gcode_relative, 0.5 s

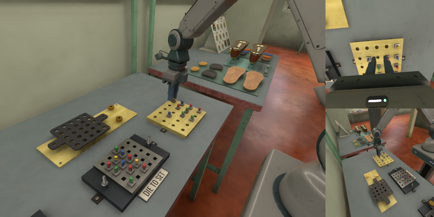R 551 -193 83, 0 0 -100, 10 -100 0, 22. Base. Camera 208 360 448, 48 -69 -55, -78 -62 9

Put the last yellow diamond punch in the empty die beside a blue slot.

G91 G1 X24.0 Y-54.0 Z-35.0
